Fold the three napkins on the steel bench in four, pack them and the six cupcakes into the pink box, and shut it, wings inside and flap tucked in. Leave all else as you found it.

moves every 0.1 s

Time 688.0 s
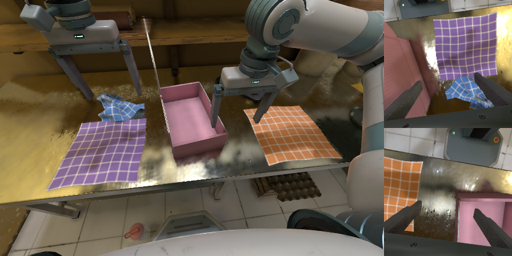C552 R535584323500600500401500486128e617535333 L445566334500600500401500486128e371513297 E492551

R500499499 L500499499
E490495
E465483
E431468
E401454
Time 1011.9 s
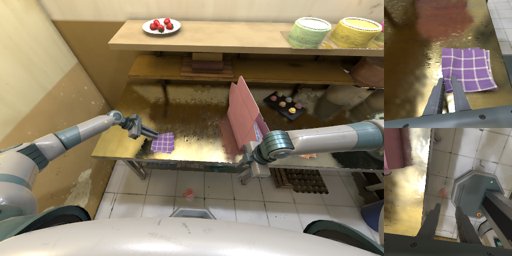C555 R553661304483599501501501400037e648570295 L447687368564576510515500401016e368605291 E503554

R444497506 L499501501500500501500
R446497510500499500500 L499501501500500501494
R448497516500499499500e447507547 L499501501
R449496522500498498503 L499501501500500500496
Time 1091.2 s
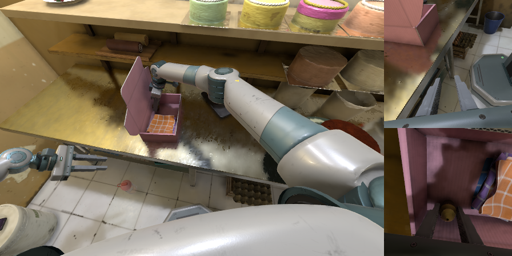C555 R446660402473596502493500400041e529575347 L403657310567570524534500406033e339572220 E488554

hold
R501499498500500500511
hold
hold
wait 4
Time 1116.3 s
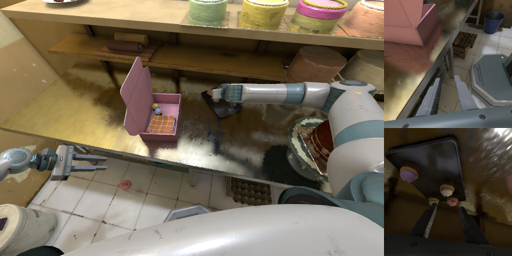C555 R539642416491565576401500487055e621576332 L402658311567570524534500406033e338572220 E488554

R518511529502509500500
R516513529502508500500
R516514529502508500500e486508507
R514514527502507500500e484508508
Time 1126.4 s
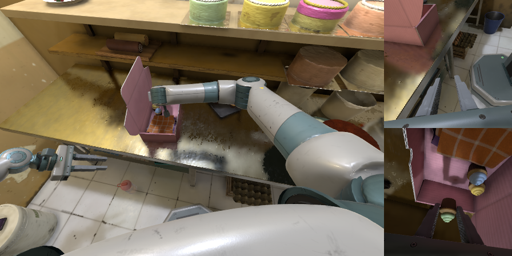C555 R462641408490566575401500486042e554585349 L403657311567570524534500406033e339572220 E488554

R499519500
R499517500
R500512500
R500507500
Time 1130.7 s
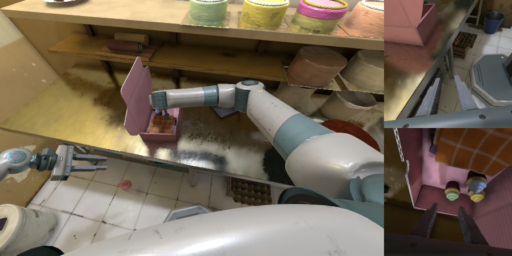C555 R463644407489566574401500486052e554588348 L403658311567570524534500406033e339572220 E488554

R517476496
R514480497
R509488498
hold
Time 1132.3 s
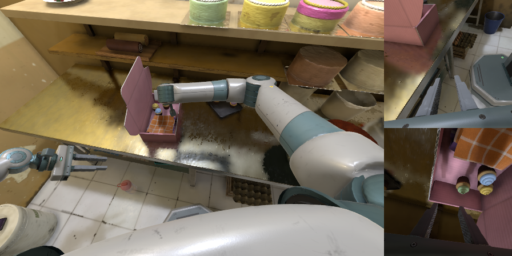C555 R472637406491567574401500488052e562584350 L403657311567570524534500406033e339572220 E488554

R526499501498504500500
R528499501498504500500e517497500
R532498501498505500500e519495500
R533498502498505499500e521494500
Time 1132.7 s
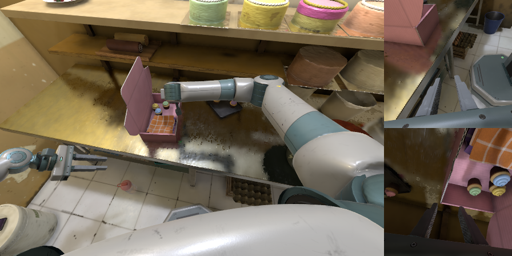C555 R481637407494568573400500493052e568583350 L403658311567570524534500406033e339572220 E488554

R535498503498505499500e522496499
R537499505498505500503e524497498
R542501506497505500500e529496497
R549503509497506500500
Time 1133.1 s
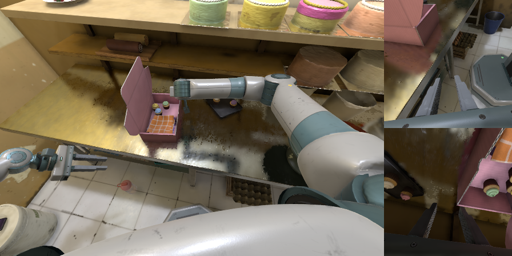C555 R493637409499570571400500498055e577582349 L403658311567570524534500406033e339572220 E488554

R556505512496507500500
R561508514496507500500
R562510516496507500500e539497490
R561512517496507500500e536496490
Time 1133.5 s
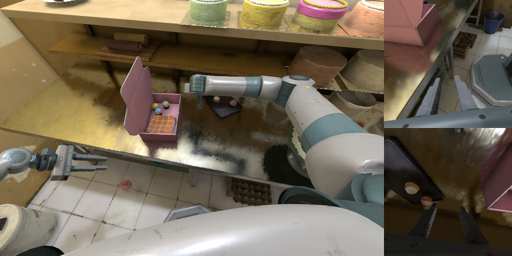C555 R513640414504573568400500506055e590581346 L403657311567570524534500406033e339572220 E488554

R554512518497506500500e529496491
R546512518497505500500e524499491
R533511517e514501494
R522511516e506502497
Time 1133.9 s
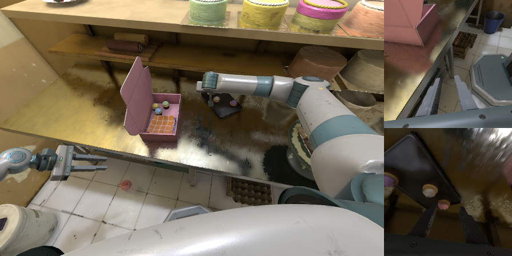C555 R527645421508576565401501511055e599580343 L402657311567570524534500406033e338572220 E488554

R513510516500501500500
R509510515
R506510514
R506509513
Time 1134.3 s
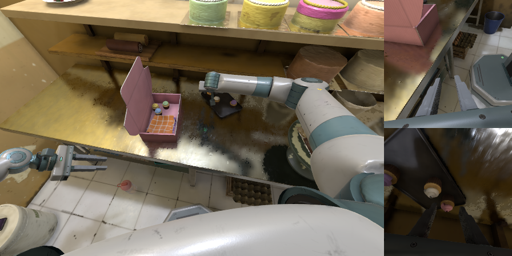C555 R530648426509576565401501512055e599581343 L403657310567570524534500406033e339572220 E488554

R505508510
R504506508
hold
hold
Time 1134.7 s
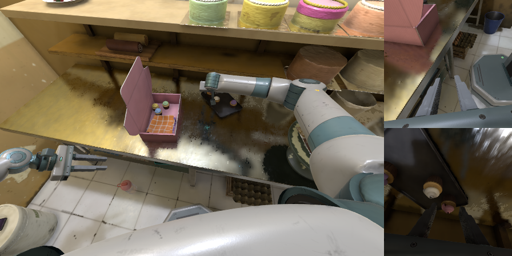C555 R531651429508576565401501512055e598582343 L403657310567570524534500406033e339572220 E488554

hold
R501499499
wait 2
R501502502
R501505504
R501508507
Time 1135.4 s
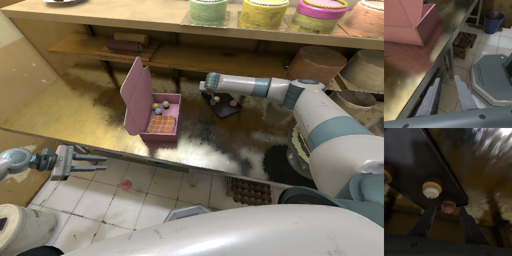C555 R531652430508576565401501512055e597583343 L403657310567570524534500406033e339572220 E488554

R501510508
R502511509
R502511509
R502510509
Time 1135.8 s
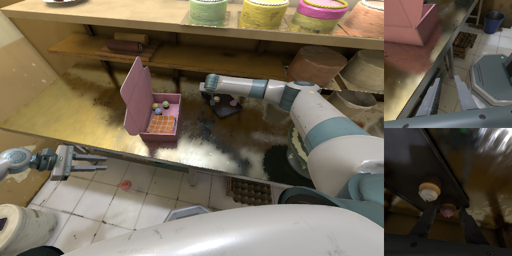C555 R531656433509576565401501512055e595584343 L403657310567570524534500406033e339572220 E488554

R502509509
R502508507
R502507506
hold
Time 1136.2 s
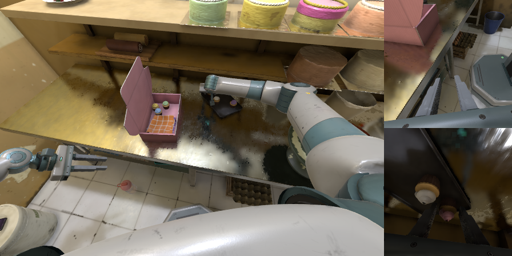C555 R531659436508576565401501512055e593586344 L403657310567570524534500406033e339572220 E488554

hold
R501500500
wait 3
R501499499500500500497
R501499499500500500496
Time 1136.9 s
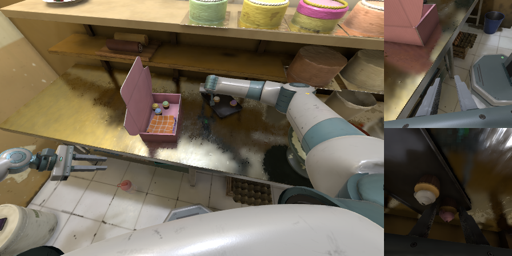C555 R531659436508576565401501512052e593586344 L403657310567570524534500406033e339572220 E488554

hold
R501499499500500500497
hold
R501499499500500501497
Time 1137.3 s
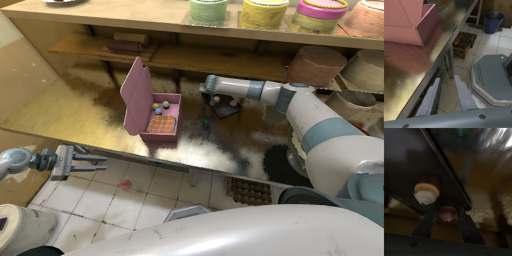C555 R531659436509576565401501512048e593586344 L403657310567570524534500406033e339572220 E488554

hold
R501499499500500500497
hold
hold
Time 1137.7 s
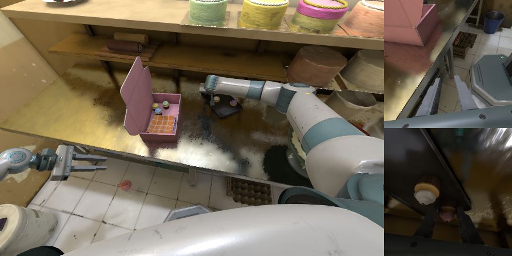C555 R531659436508576565401501512043e593586344 L403657310567570524534500406033e339572220 E488554

hold
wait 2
R501499499500500501497
R501499499500500501496
R501499499500500500509
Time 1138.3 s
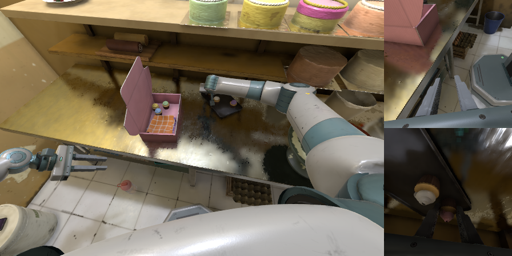C555 R531659436508576565401500512041e593586343 L403657310567570524534500406033e339572220 E488554

Re497497502
R500497498
R499495496
R498492493
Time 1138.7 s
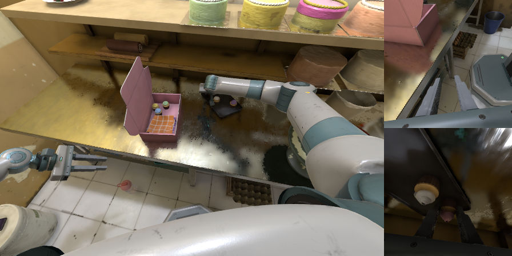C555 R531659435509576565401501512041e593585344 L403657310567570524534500406033e339572220 E488554

R498490491
R498489491
R498490493
hold
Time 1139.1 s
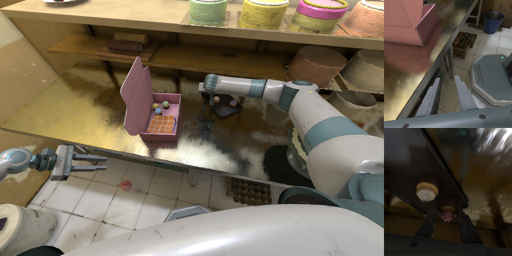C555 R530655433509576565401501512041e594584344 L403657310567570524534500406033e339572220 E488554

hold
R500499498
hold
hold
R501499499
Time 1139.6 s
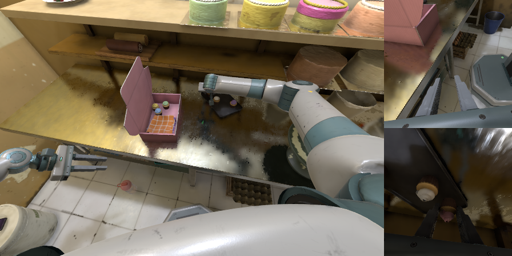C555 R530655432509576565401501512041e594584344 L403657310567570524534500406033e339572220 E488554

R500497497
R497494494500499501500
R494489489500498501500
R492486486500497500500
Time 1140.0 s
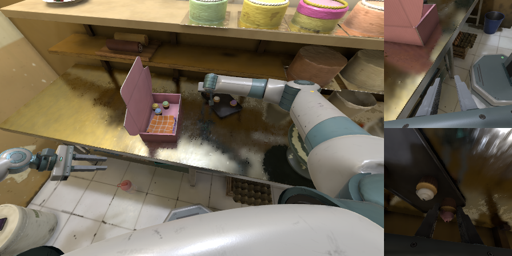C555 R528653430507576565401500511041e595584344 L403657310567570524534500406033e339572220 E488554

R490483482500496500500
R488482480500495500500
R487482479500495500500e505491501
R486482478500494500500
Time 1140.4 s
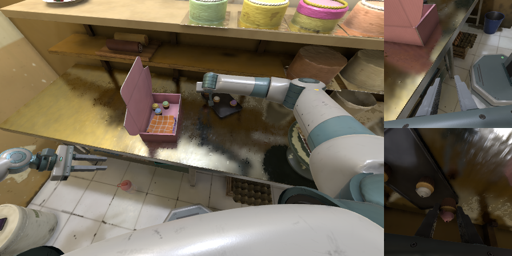C555 R524648424504576565400500505041e597582344 L403657310567570524534500406033e339572220 E488554

R484482478500494500500
R483483478499493500500
R481485478499492500500
R478487479499489500500
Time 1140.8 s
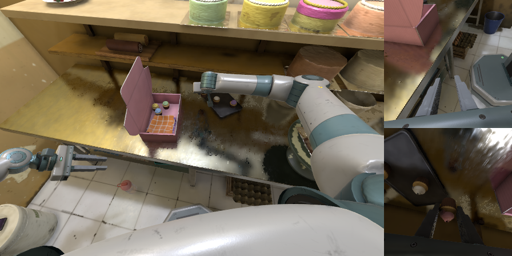C555 R518642417498576565400501497041e598579344 L403658310567570524534500406033e339572220 E488554

R474487479499486500500
R470487479499483500500e499491503
R466487479499480500500e499491503
R463488479499478500500e498489504
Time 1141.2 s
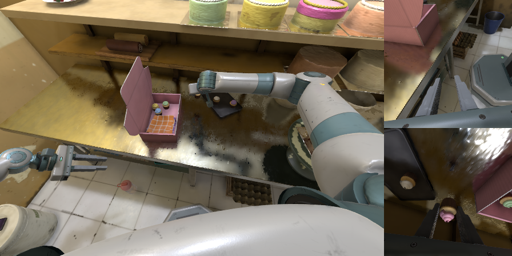C555 R507638410486577562403501477041e599577345 L403658311567570524534500406033e339572220 E488554

R462490480499477500500e496491504
R462491480499477500500e496491504
R464493481499478500500e495492504
R466496482499479500500e493494504
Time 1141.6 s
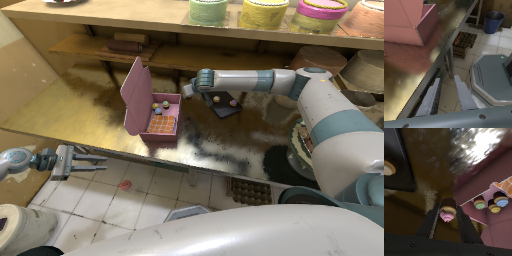C555 R494636403470578556412501452041e597574346 L403658311567570524534500406033e339572220 E488554

R468497483499480500500e493495504
R469499484499480500500e493495504
R471500484499479500500e490494505
R471500485499478500500e490493505
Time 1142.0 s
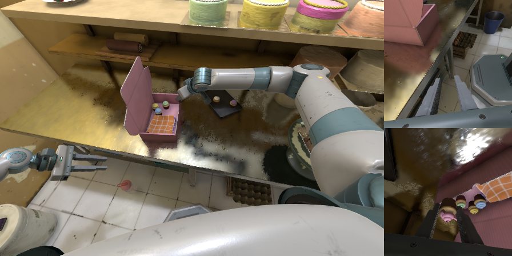C555 R484636398458578546426500433041e595572347 L403657311567570524534500406033e339572220 E488554

R471500485499479500500e489494505
R472501486499480500500e485494506
R474502487499483500500e484495506
R477502490500486500500e485497505
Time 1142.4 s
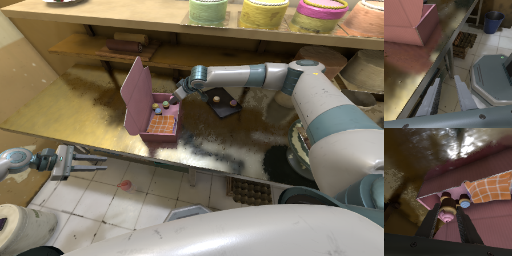C555 R474637394449579535443500418041e591569349 L403657311567570524534500406033e339572220 E488554

R480503492500490500500e483499505
R483505495500494500500
R485509497
R486514498
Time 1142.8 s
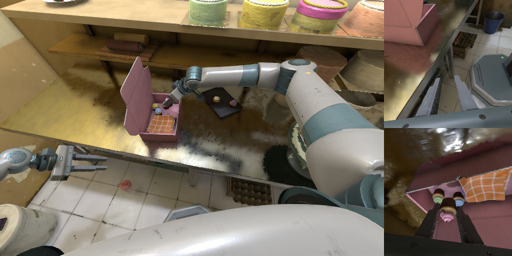C555 R468639392447579531449500414041e586570350 L403658311567570524534500406033e339572220 E488554

R487519499
R488523499
R491522499
R493519499
